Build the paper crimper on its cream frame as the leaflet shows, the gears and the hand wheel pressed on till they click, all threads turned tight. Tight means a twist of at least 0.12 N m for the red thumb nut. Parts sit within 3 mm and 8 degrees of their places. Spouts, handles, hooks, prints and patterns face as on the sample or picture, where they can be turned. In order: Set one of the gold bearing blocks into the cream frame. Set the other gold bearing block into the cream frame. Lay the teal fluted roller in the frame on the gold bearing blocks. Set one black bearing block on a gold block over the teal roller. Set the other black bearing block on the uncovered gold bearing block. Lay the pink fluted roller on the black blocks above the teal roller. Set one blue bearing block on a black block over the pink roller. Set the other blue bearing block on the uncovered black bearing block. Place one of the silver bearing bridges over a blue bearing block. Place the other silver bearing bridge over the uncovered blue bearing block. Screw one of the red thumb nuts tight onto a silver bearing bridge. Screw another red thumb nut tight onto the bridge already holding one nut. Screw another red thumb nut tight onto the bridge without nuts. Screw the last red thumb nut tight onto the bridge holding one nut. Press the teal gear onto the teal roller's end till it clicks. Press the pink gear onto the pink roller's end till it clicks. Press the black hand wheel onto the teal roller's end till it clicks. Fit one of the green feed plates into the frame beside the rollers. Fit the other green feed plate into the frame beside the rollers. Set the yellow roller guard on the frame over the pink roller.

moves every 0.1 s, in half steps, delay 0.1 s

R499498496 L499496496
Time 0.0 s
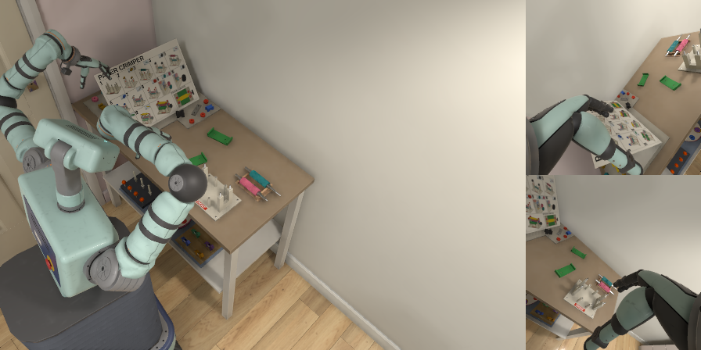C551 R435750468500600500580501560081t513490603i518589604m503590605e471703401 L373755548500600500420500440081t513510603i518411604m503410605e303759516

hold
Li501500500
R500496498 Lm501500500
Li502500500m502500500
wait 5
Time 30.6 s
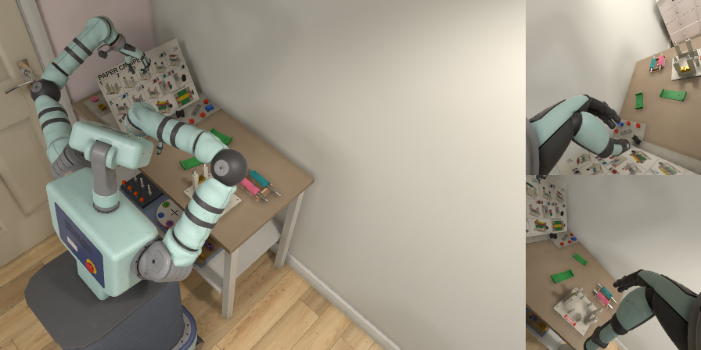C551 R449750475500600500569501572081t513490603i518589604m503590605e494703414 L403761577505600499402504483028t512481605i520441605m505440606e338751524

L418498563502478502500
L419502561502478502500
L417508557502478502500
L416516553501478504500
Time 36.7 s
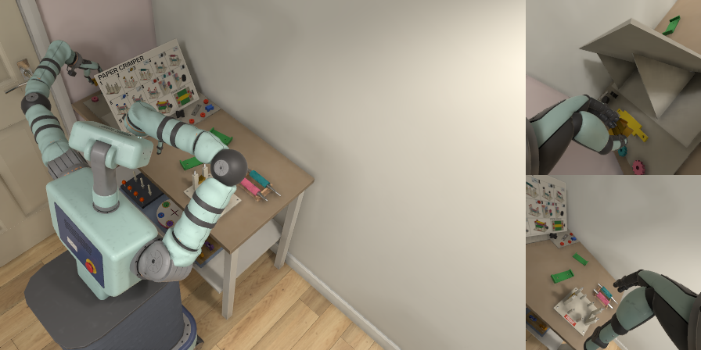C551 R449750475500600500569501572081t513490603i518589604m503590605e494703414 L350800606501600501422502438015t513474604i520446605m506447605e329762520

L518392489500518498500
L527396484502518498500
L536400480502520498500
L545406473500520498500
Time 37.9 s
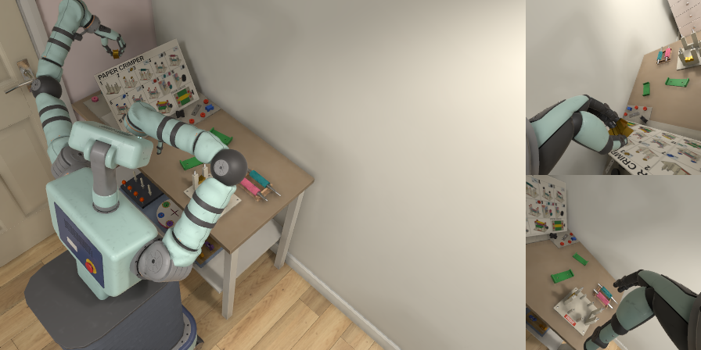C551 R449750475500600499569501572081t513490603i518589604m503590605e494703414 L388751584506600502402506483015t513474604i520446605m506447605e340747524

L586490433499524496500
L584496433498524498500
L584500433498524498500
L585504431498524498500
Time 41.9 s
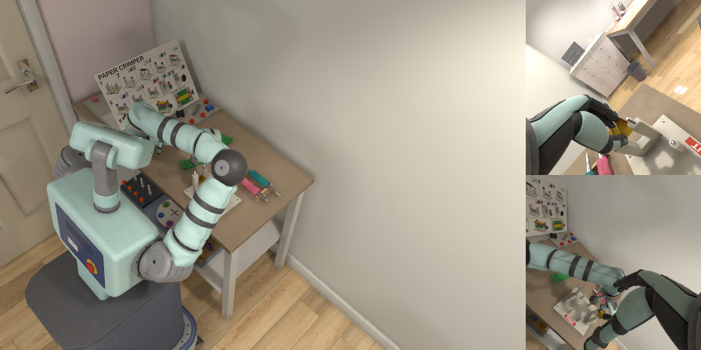C551 R449750475500600500569501572081t513490603i518589604m503590605e494703414 L492813480502600501430500571015t513474604i520446605m506447606e411791520

L498508498
L498508498
L498508498
L498508498
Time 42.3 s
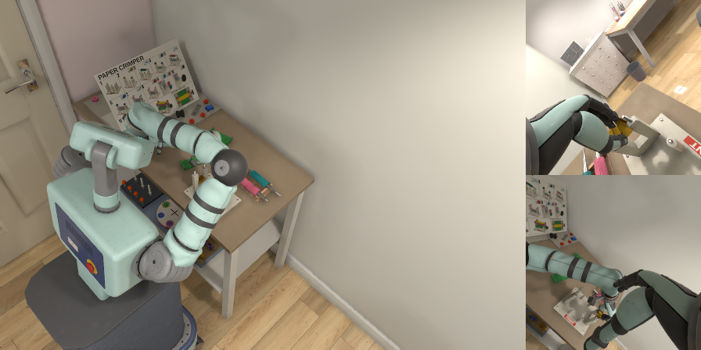C551 R449750475500600500569501572081t513490603i518589604m503590605e494703414 L491815480502600501430500571015t513474604i520446605m506447606e411793519

L498508498
L498508500
L498508500
L500508498
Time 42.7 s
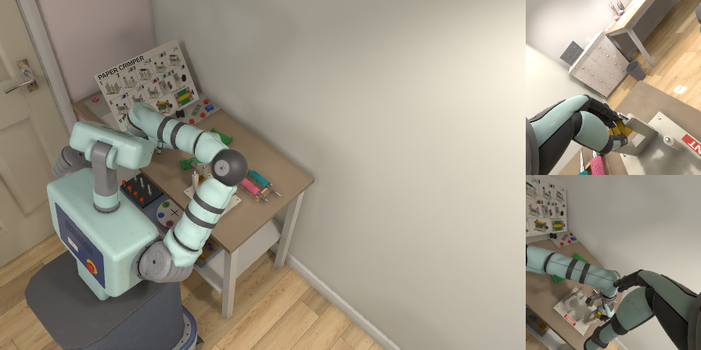C551 R449750475500600500569501572081t513490603i518589604m503590605e494703414 L491818480502600501430500571015t513474604i520446605m506447606e410794519

L500506498
L498506498
L498508498
L498508498t500487496m499507497
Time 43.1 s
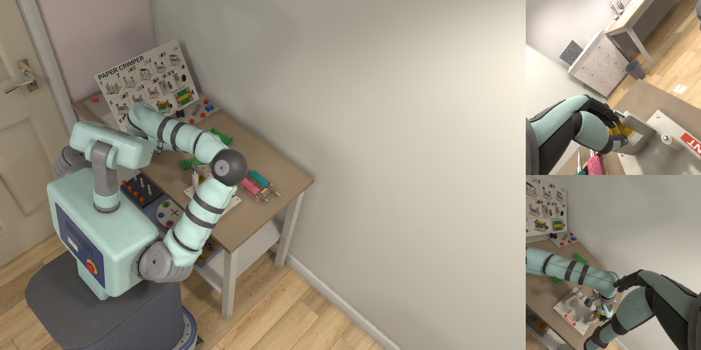C551 R449750475500600500569501572081t513490603i518589604m503590605e494703414 L491820480502600501430500571015t513474604i520446605m506447606e410796518

L498508498
L498508498
L498508498
L498508500
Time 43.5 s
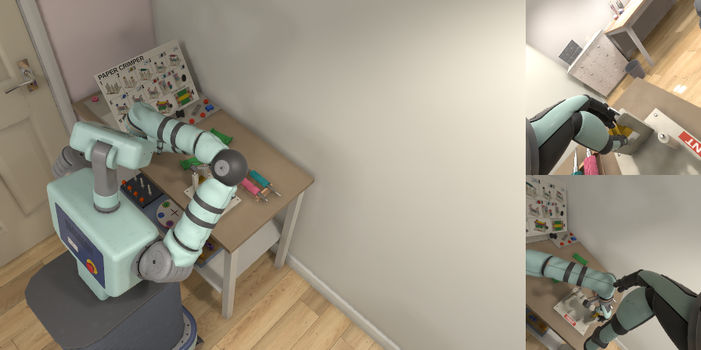C551 R449750475500600500569501572081t513490603i518589604m503590605e494703414 L491823480502600501430500571015t512474604i520446605m505447606e409797518

L498506500
L498506498
L498508498
L500508498
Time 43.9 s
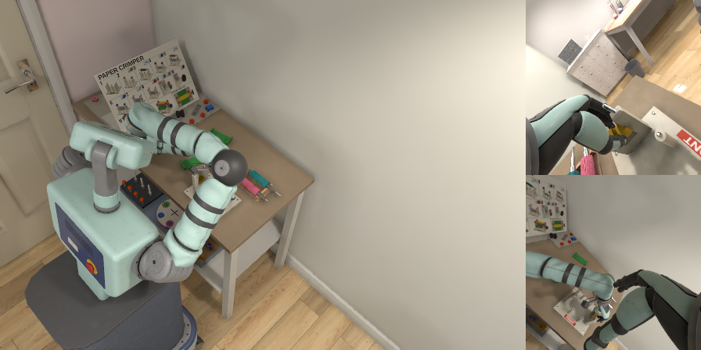C551 R449750475500600500569501572081t513490603i518589604m503590605e494703414 L491826480502600501430500571015t512474604i520446605m505447606e408799517

L500508498
L498508498
L498508498
L498508498
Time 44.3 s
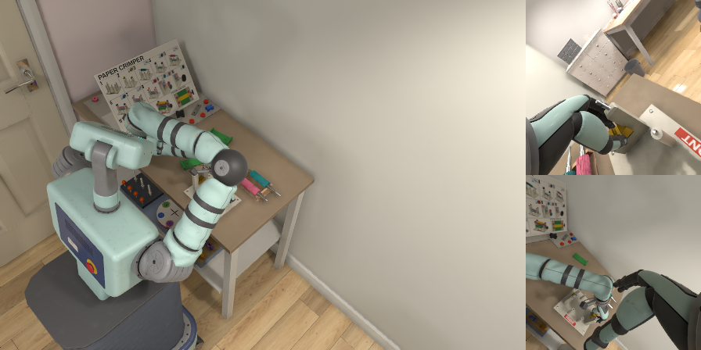C551 R449750475500600500569501572081t513490603i518589604m503590605e494703414 L491828480502600501430500571015t512474604i520446605m505447606e408800517

L498506498
L500506498
hold
L498498500
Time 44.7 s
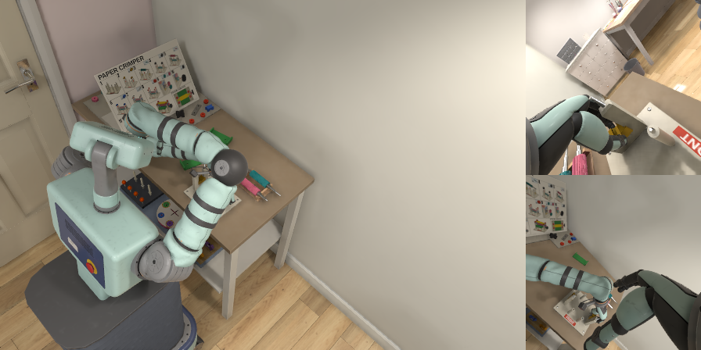C551 R449750475500600500569500572081t513490603i518589604m503590605e494703414 L491830480502600501430500571015t512474604i520446605m505447606e408801516

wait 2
Lt500490497i500505499m500505498
Lt500497499i500502499m500502499
Lt500501500i500499500m500499500
Lt500501500i500499500m500499500
Lt500502500i500498500m500498500
L498498498t500502500i500497500m500498500
Lt500506500i500495500m500495500
Lt500504500i500496500m500496500
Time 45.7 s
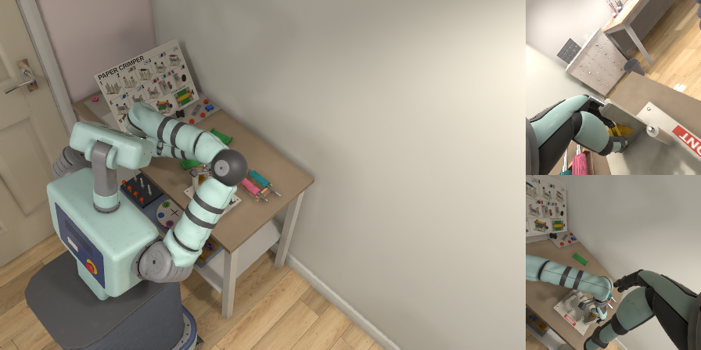C551 R449750475500600500569501572081t513490603i518589604m503590605e494703414 L491830480502600501430500571020t512476605i520444605m505444606e408801516

Li500498500
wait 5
L498498498
hold
hold
L500498500
hold
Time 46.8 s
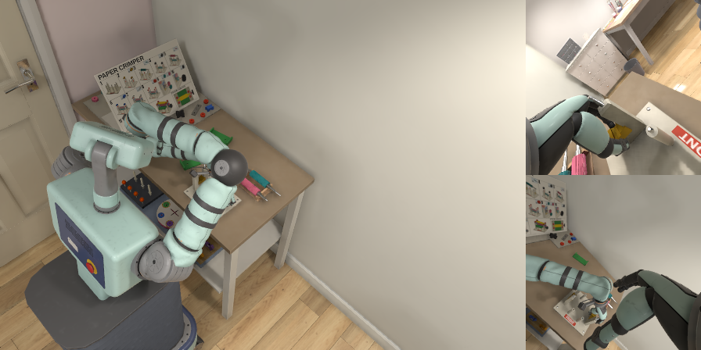C551 R449750475500600500569501572081t513490603i518589604m503590605e494703414 L491830480502600501430500571028t512480604i520440605m505440606e408801516

L498492498t500503500i500499500m500498500
L498466498t500505500i500496500m500496500
L498438498
L500420500500498500500e516460513
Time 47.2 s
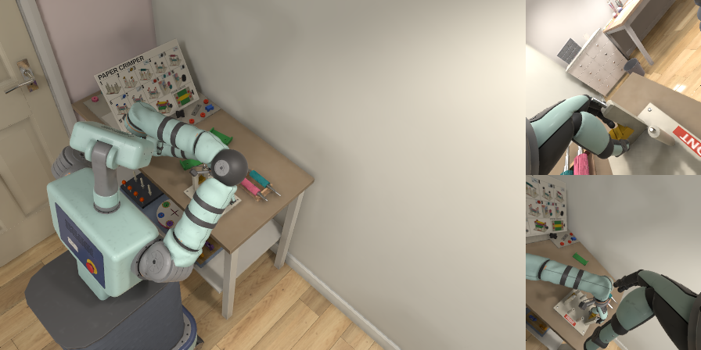C551 R449750475500600500569501572081t513490603i518589604m503590605e494703414 L491827480502600501430500571031t512482604i520439605m505439606e408800517

L501420504500492500500
L510454516500480500500
L518490527500468500500
L521508532500464500500
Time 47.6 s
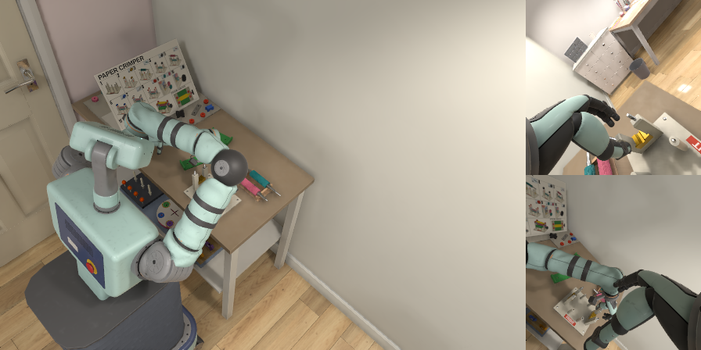C551 R449750474500600500569500572081t513490603i518589604m503590605e494703414 L493813483502600501422500563036t512485604i520436605m505436606e410791520

L523512530500464500500
L524510526500462500500
L524508524500462500500
L525510522502464500500
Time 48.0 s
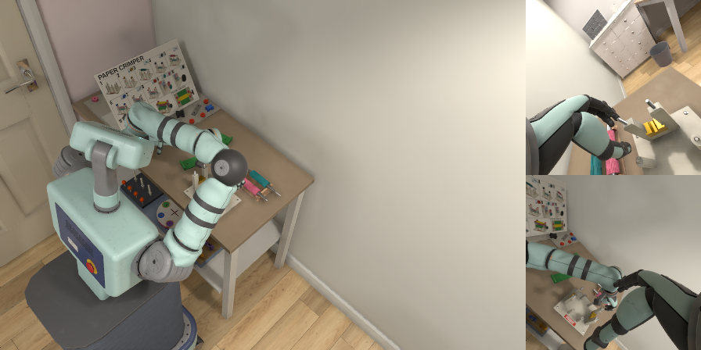C551 R449750475500600500569501572081t513490603i518589604m503590605e494703414 L498816490501600501408500538036t512485604i520436605m505436606e410792520

L523510520500464500500
L523508520500462500500
L523506520500464500500
L525506520502464498500
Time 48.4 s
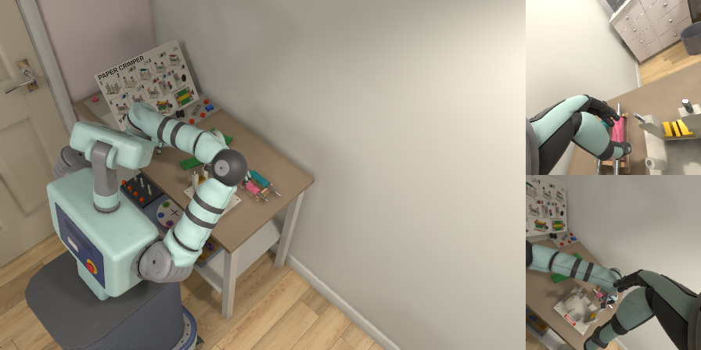C551 R449750475500600500569501572081t513490603i518589604m503590605e494703414 L503819494500600501401499514036t512485604i520436605m505436606e412791519

L525506520502462498500
L525504518500464500500
L525504520500464500500
L525504520500462498500
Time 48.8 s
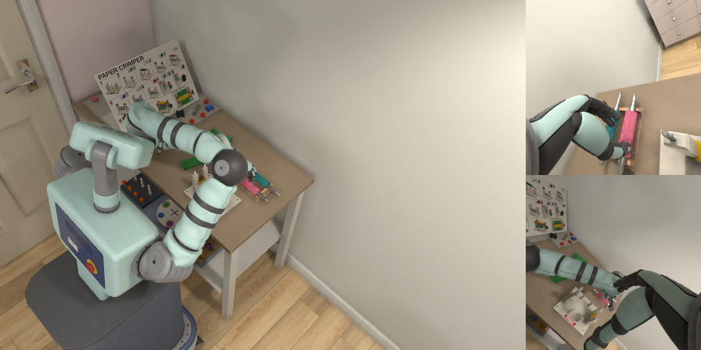C551 R449750475500600500569501572081t513490603i518589604m503590605e494703414 L509821499499600501401499486036t512485604i520436605m505436606e417791516

L527502521500464498500
L527500521502464500500
L529498521502464500500
L531498523500464498500
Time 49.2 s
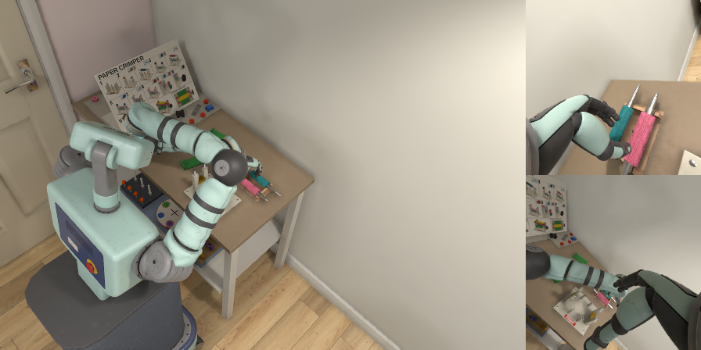C551 R449750475500600500569501572081t513490603i518589604m503590605e494703414 L515822505499600500409499458036t512485604i520436605m505436606e423789512

L530498525500462498500
L530496525500464500500
L529498523500468500500
L516518515502480498500
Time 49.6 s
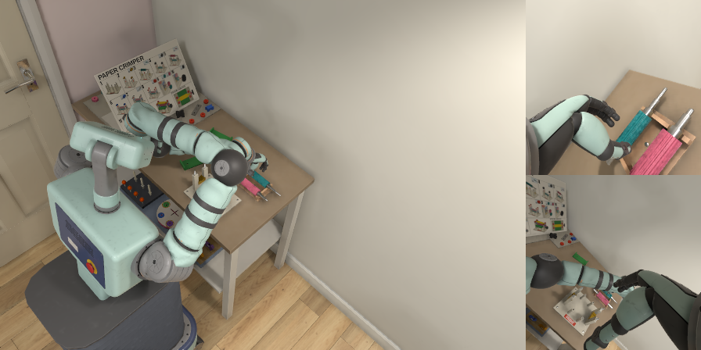C551 R449750475500600500569501572081t513490603i518589604m503590605e494703414 L522822511499600499424499435036t512485604i520436605m505436606e431785505

L504536503
L498524500
L496506499
L496498497500500500500
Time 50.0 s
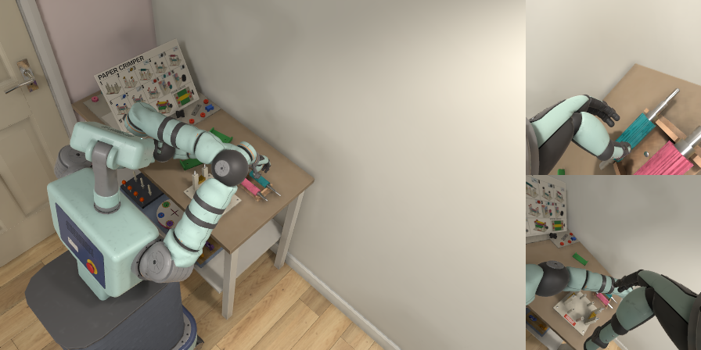C551 R449750475500600500569501572081t513490603i518589604m503590605e494703414 L525828513499600500431500428036t512485604i520436605m505436606e434786501

hold
L498498498
L498508498
L498518498
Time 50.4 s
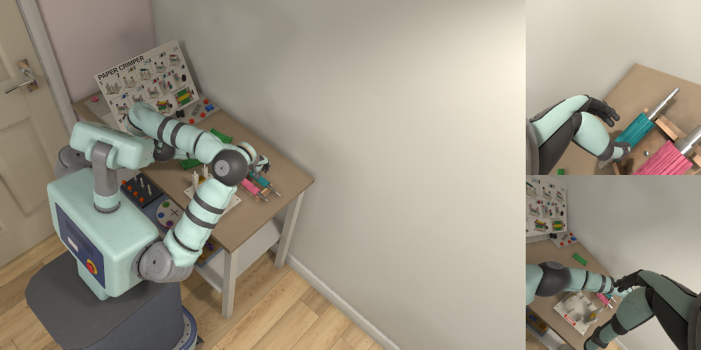C551 R449750474500600500569500572081t513490603i518589604m503590605e494703414 L525828513499600500431500428036t512485604i520436605m505436606e434786501

L496524497498500498500
L496524497
L498520498
L498516498
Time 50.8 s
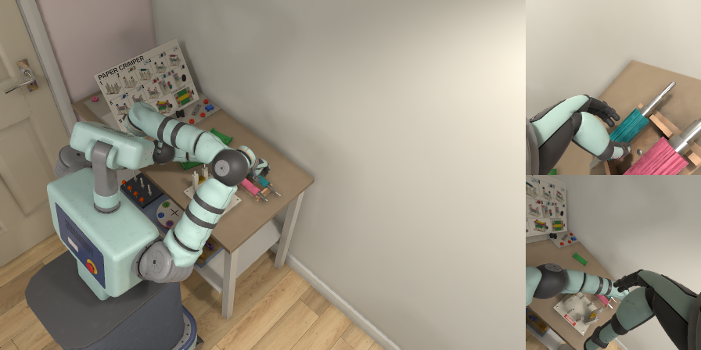C551 R449750475500600500569501572081t513490603i518589604m503590605e494703414 L525834512500600499431500428036t512485604i520436605m505436606e433789500

hold
L496500499
hold
hold
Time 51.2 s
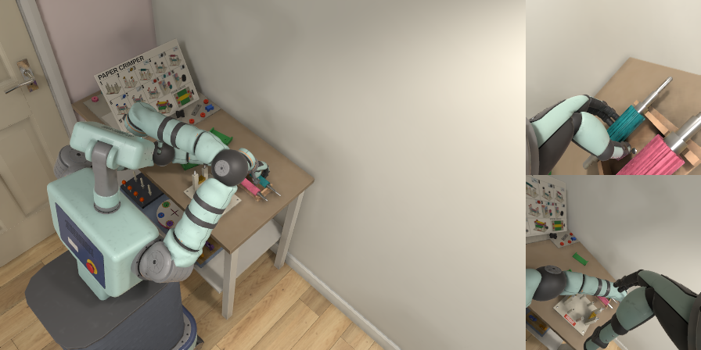C551 R449750474500600500569501572081t513490603i518589604m503590605e494703414 L525836512500600499431500428036t512485604i520436605m505436606e433790499

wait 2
Lt501494500i500505500m500506500
hold
Lt500494500i500505500m500506500
Lt500495500i500506500m500506499
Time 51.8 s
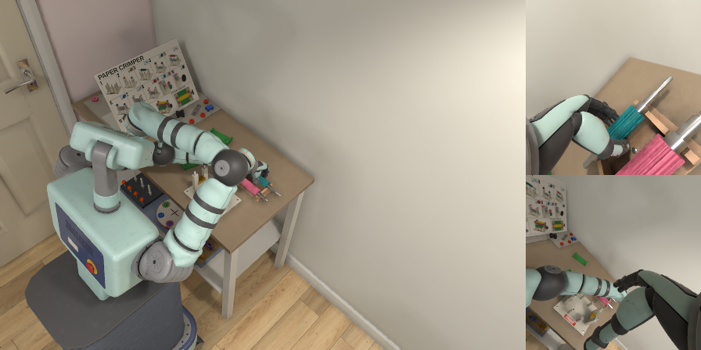C551 R449750475500600500569501572081t513490603i518589604m503590605e494703414 L525836512500600499431500428027t513480605i520440605m505441606e433790500

L498496498t500496500i500506500m500501499
Lt500500499i499501500m500502499
Lt501493498i499503499m500505498
Lt501486496i499507498m500509497
Lt502481494i499510497m500511496
hold
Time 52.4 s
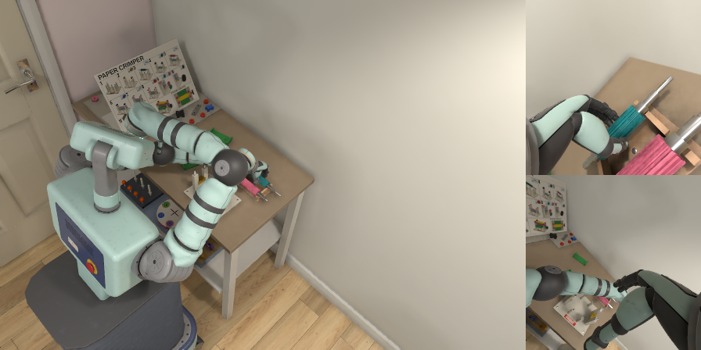C551 R449750475500600500569501572081t513490603i518589604m503590605e494703414 L525836512500600499431500428022t513477604i520443606m505443605e433790499

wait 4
L496494497
hold
L496494499
hold
hold
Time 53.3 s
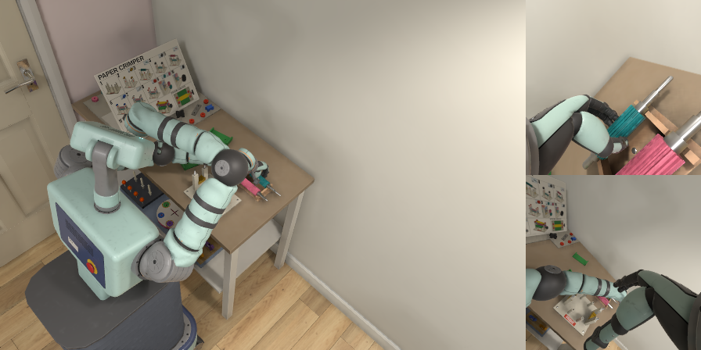C551 R449750475500600500569501572081t513490603i518589604m503590605e494703414 L525836512500600499431500428022t513477604i520443605m506443605e433790500

R525500498502500498500 L496494497
R553504499505498497500
R573508498505498495500
R587510499507498493500
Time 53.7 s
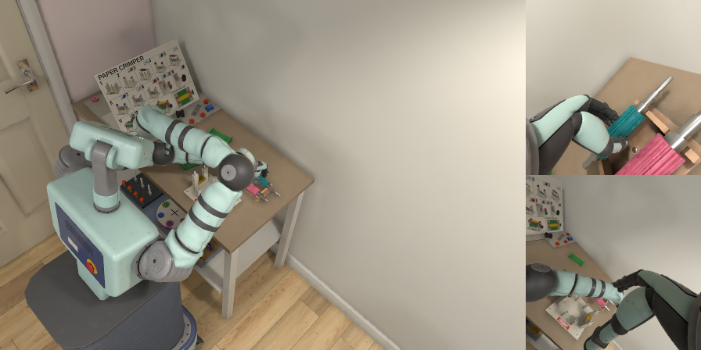C551 R457751475501600502569498573081t513490603i518589604m503590605e498704412 L525836512500600499431500428022t513477604i520443605m506443605e433790500

R591512499510496491500
R593512500510496489500 L496490497
R593510500510496489500 L494470497
R593510502510496489500 L490448498
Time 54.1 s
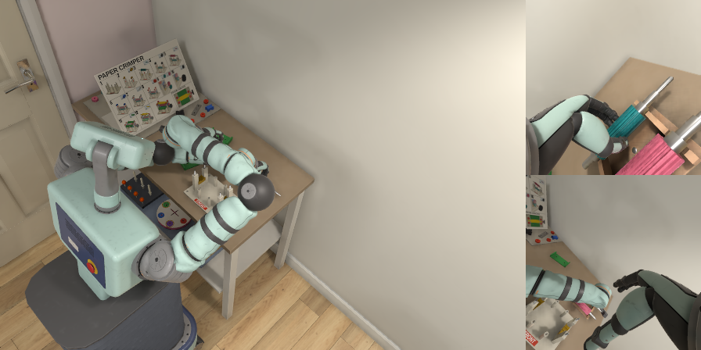C551 R479754476507599509566489574081t513490603i518589604m503590605e510709401 L525835512500600499431500428022t513477604i520443605m506443605e433790500

R593512500510496489500 L470432495
R593512500512496490500 L449428491
R593510502512496488500 L433432487e460502544
R591510501512496488500 L426436483e458502542
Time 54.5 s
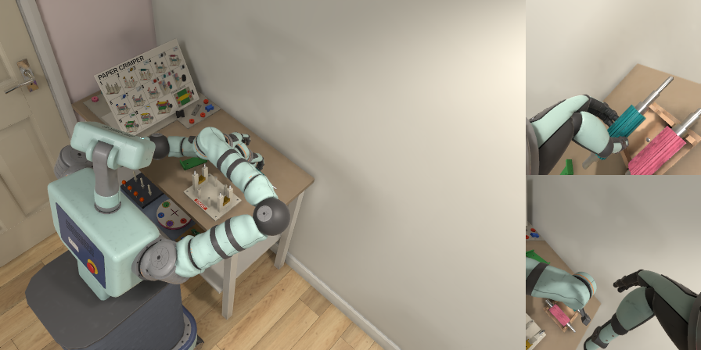C551 R501757476514597518562478575081t513490603i518589604m503590605e520717389 L517822511501600500431500428022t513477604i520443605m506443605e428789506

R593512502512496490500 L423442477e460504534
R593512500512496490500 L420448470e463506528
R593510500512498490500 L419454464e465504527
R593512500512496490500 L418462460e469500525
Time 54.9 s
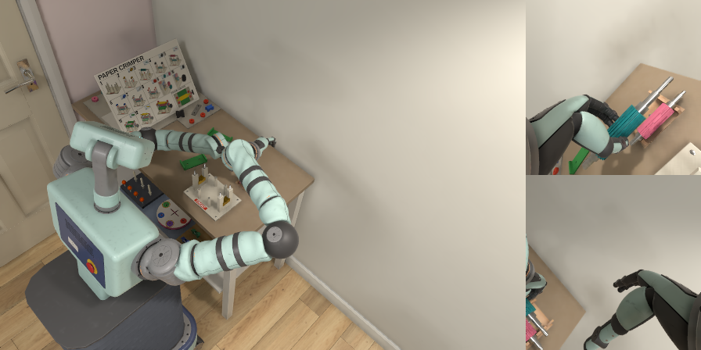C551 R523760477521594527558466575081t513490603i518589604m503590605e526726379 L500810505501600500431501428022t513477604i520443605m506443605e419790514

R595512502512496492500 L418470456e472492524
R593510502512498492500 L423478452
R585508500510498491500 L435490454
R575508500507498493500 L450506461e487478516
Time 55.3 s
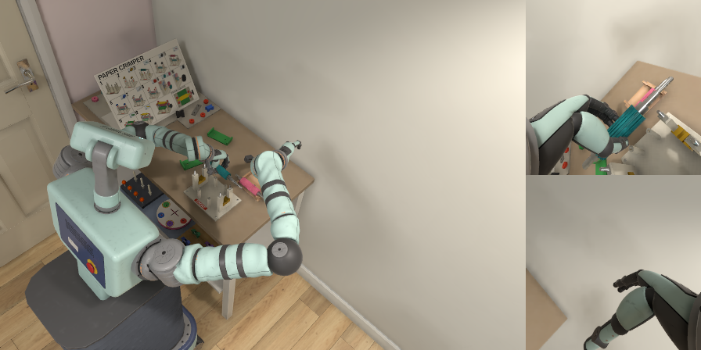C551 R544763478525590535553457573081t513490603i518589604m503590605e530734371 L484805495501600500430501428022t513477604i520443605m506443605e412789520

R563506500507498495500 L471524477e490490511
R547504500507498497500 L489534492e492512501
R524500500 L498522500
L498504500
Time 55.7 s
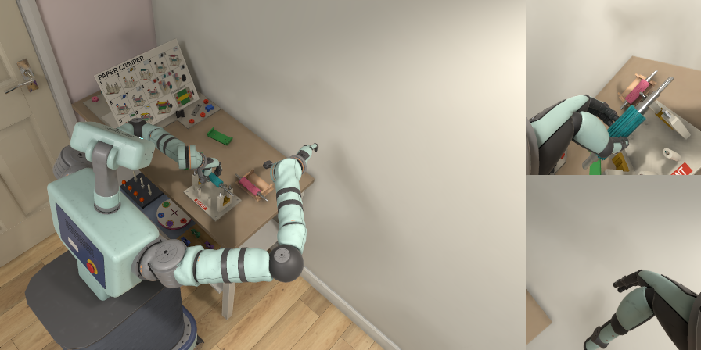C551 R558765478527588539551452572081t513490603i518589604m503590605e531738369 L479811492500600500431500428022t513477604i520443605m506443605e409788522

R496496499
hold
hold
hold
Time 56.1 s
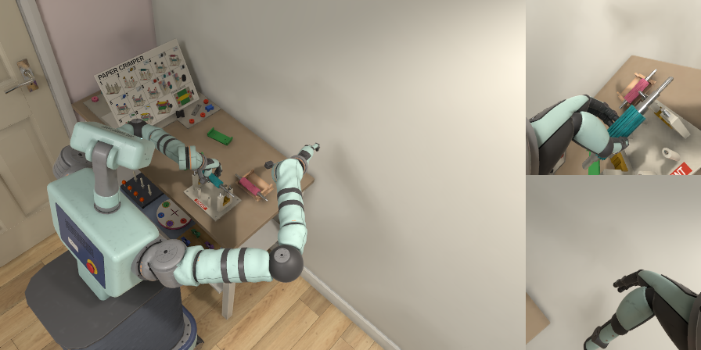C551 R558765478527588539551452572081t513490603i518589604m503590605e531738369 L479812491500600500431500428022t513477604i520443605m506443605e409788522

R494496499 L498496500
R492494499
L496496499
hold
hold
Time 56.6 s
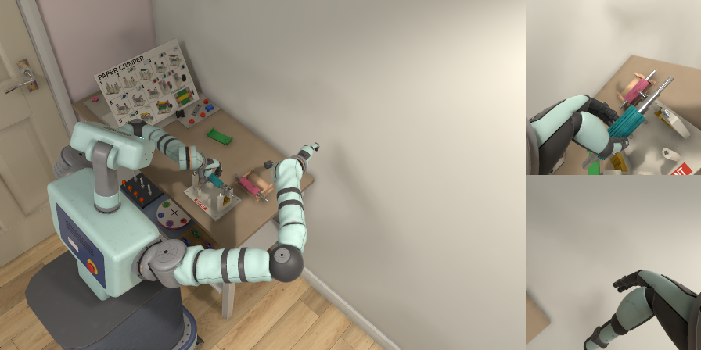C551 R557765478527588539551452572081t513490603i518589604m503590605e531738369 L479812491500600499431500428022t513477604i520443605m506443605e408789522

hold
L498498500
L498504500498500498500
L496506499
L496506501498502498500
